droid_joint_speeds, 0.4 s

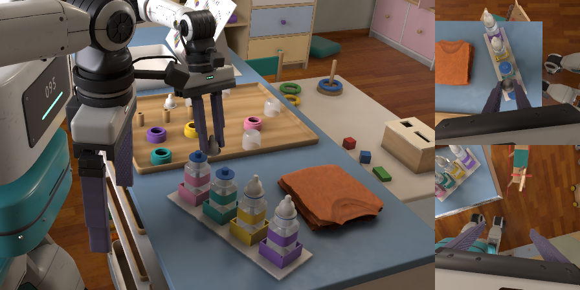R joints -12 135 45 123 -40 85 -127, 301 -219 323, 0 0 -100, 0 -100 0, 128. L joints 94 68 -85 124 -85 79 2, 412 222 168, 17 -23 -96, -81 -58 0, 30. Torso joints 298. Base. Camera 452 -757 760, -2 85 -52, 100 6 5

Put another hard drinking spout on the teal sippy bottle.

[0.00, 0.00, 0.00, 0.00, 0.00, 0.00, 0.00, 0.00, -0.01, -0.13, 0.00, -0.07, -0.02, 0.00, 0.06, 0.84, 0.000, 0.000, 0.000, 0.000]
